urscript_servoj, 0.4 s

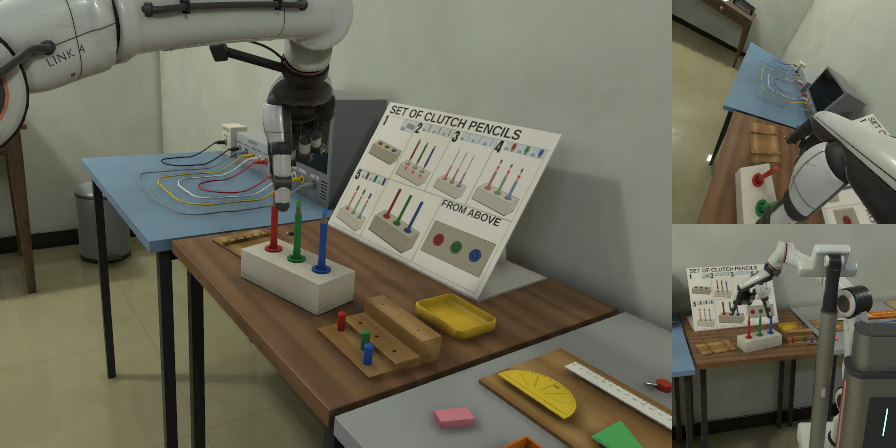R joints -30 4 80 3 86 -76, 466 372 162, -1 0 -100, 20 98 -1, 97, tips 21 -15 175, 22 145 177, 9 62 105, -14 57 94, -30 56 84. Torso joints 162. Camera 249 -454 388, 34 89 -32, 94 -34 6
servoj([-0.5297, 0.0687, 1.3968, 0.0607, 1.4991, -1.3264])
rq_move(73)
set_thumb([0.021, -0.015, 0.175])
set_index([0.022, 0.145, 0.177])
set_middle([0.009, 0.062, 0.105])
set_ring([-0.014, 0.057, 0.094])
set_little([-0.030, 0.056, 0.084])
set_torso([0.162])

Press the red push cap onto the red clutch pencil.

servoj([-0.4929, 0.0339, 1.3947, 0.0554, 1.5329, -1.4254])
rq_move(118)
set_thumb([0.021, 0.004, 0.177])
set_index([0.021, 0.132, 0.178])
set_ring([-0.014, 0.058, 0.093])
